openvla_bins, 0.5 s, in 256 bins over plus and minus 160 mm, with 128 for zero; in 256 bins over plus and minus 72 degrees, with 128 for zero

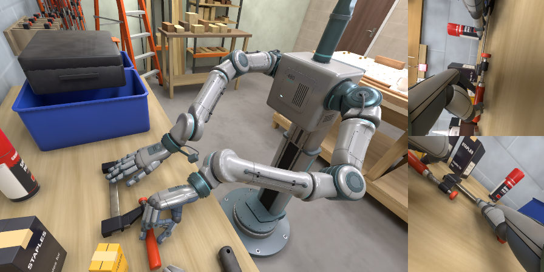R -185 139 598, -30 81 51, -86 0 -50, 27, tips 55 104 75, 27 141 91, 4 150 97, -18 142 92, -40 120 81. L -112 225 432, -29 95 -13, 92 31 25, 6, tips 14 -33 122, 15 -72 123, 6 -36 85, -9 -31 77, -18 -32 69. Camera 470, 9 -78 -61

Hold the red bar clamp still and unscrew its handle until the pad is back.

128 128 128 128 128 128 63 128 128 128 128 128 128 128 128 128 128 128 128 128 128 128 127 129 125 140 145 107 0 132 98 111 135 164 114 129 130 123 128 129 124 129 130 123
